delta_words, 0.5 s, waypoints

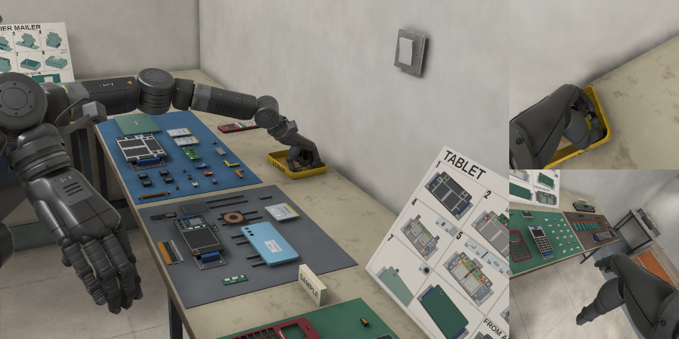R -183 393 538, 0 100 0, 82 0 -58, 96, tips 15 -12 123, 21 106 124, 4 106 125, -13 107 122, -28 104 102. L 156 645 1382, 8 99 -12, -88 1 -48, 5, tips 17 -32 107, 18 -62 108, 7 -43 73, -10 -39 63, -21 -39 58. Base. Camera 647, 1 42 91, 100 -2 0

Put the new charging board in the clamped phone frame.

R right 0 L up 45 near 1 open 1t500500500i500500500m500500500r500500502l500500501 B500500500
